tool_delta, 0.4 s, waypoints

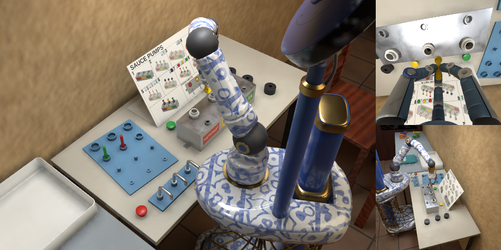R 62 1132 1344, -1 100 0, -98 -1 -21, 6, tips 0 -10 146, 10 5 146, -10 6 146. Base. Camera 2153, -1 72 69, 100 1 0

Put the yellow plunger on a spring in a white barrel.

R494466507501500500507t500519488i475487481m524486482 B500500500
